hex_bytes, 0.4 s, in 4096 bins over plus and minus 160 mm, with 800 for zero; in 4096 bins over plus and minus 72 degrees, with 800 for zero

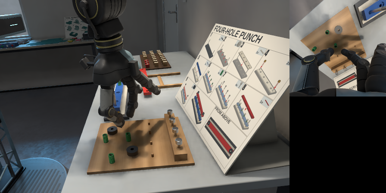R -74 271 510, 6 99 9, 53 -11 84, 21, tips 0 -24 176, 30 119 162, 0 21 178, -30 123 159. Base. Camera 360, -3 40 91, 100 8 0

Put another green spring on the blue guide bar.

7EE7CC8F1800800800DD88008008008008067F5800800800800800800800800800
